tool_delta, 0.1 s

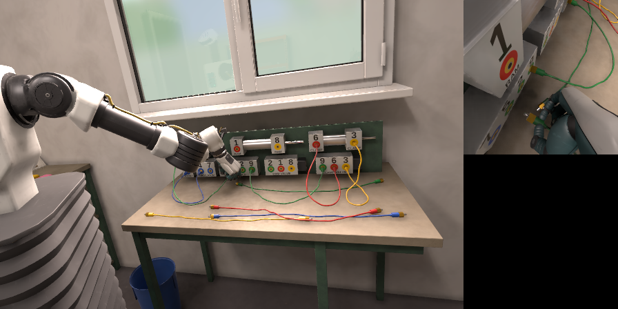R -76 440 1091, -29 86 41, 87 42 -26, 1, tips 19 35 106, 19 56 108, 7 46 61, -10 44 54, -22 43 50. Base. Camera 478, -4 29 96, 99 14 0

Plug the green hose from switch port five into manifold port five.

R504501501500497499499t501513493i503486491m500499501r500500501l500499501
